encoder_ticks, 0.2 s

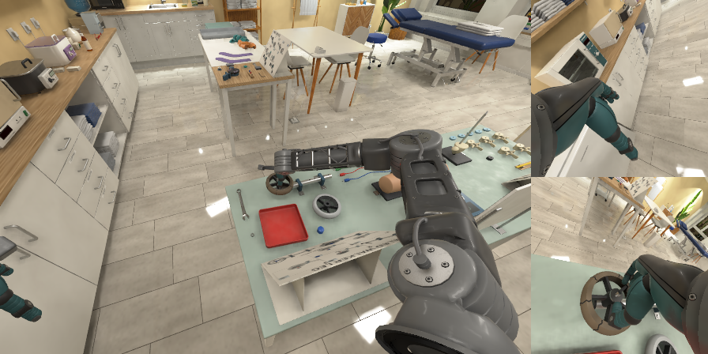R joints 40 86 -65 96 43 -65 97, 453 -628 98, -1 1 -100, 37 -93 -1, 25, tips 16 20 107, 16 75 107, 6 44 74, -10 40 66. L joints 81 25 -62 96 49 -97 58, 600 60 391, 0 0 -100, -100 0 0, 96, tips 15 12 123, 21 -106 124, 4 -106 125, -13 -107 122. Torso joints 522. Head -60 47. Camera 200 -69 766, 35 -59 -73, -86 -51 0
2504,3022,1305,3142,2541,1314,3153,25,16,20,107,16,75,107,6,44,74,-10,40,66,2968,2329,1345,3137,2610,941,2705,96,15,12,123,21,-106,124,4,-106,125,-13,-107,122,522,1370,2582

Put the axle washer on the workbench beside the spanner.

2493,3011,1298,3131,2522,1325,3170,24,16,19,107,16,75,107,6,43,74,-10,40,66,2968,2329,1345,3137,2610,941,2705,96,15,12,123,21,-106,124,4,-106,125,-13,-107,122,522,1372,2582
